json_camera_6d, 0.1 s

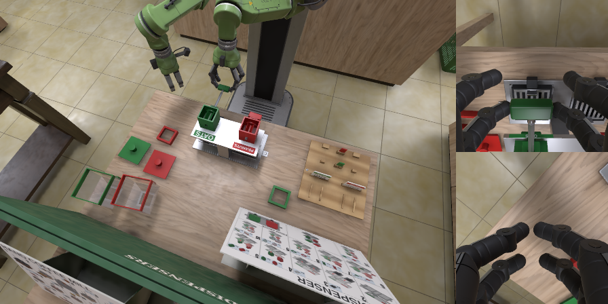R -212 -273 853, 4 41 91, 43 82 -39, 3, tips 18 -10 147, 18 10 147, -18 15 147, -18 -15 147. L -9 -263 824, -4 57 82, 93 32 -18, 60, tips 18 38 147, 18 -38 147, -18 -28 147, -18 28 147. Base. Camera 1575, -4 -40 -91
{"right": {"position": [-0.212, -0.273, 0.853], "rotation": [0.903, -0.406, 0.140, 0.427, 0.818, -0.386], "gripper": 0.003, "thumb": [0.018, -0.010, 0.147], "index": [0.018, 0.010, 0.147], "middle": [-0.018, 0.015, 0.147], "ring": [-0.018, -0.015, 0.147]}, "left": {"position": [-0.009, -0.263, 0.824], "rotation": [0.364, -0.760, 0.539, 0.931, 0.320, -0.177], "gripper": 0.060, "thumb": [0.018, 0.038, 0.147], "index": [0.018, -0.038, 0.147], "middle": [-0.018, -0.028, 0.147], "ring": [-0.018, 0.028, 0.147]}, "base": [0.000, 0.000, 0.000]}

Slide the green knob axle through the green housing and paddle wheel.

{"right": {"position": [-0.212, -0.273, 0.853], "rotation": [0.903, -0.405, 0.142, 0.427, 0.818, -0.385], "gripper": 0.004, "thumb": [0.018, -0.010, 0.147], "index": [0.018, 0.010, 0.147], "middle": [-0.018, 0.015, 0.146], "ring": [-0.018, -0.015, 0.146]}, "left": {"position": [-0.009, -0.261, 0.823], "rotation": [0.364, -0.759, 0.539, 0.931, 0.320, -0.177], "gripper": 0.060, "thumb": [0.018, 0.038, 0.147], "index": [0.018, -0.037, 0.147], "middle": [-0.018, -0.012, 0.142], "ring": [-0.018, 0.012, 0.142]}, "base": [0.000, 0.000, 0.000]}
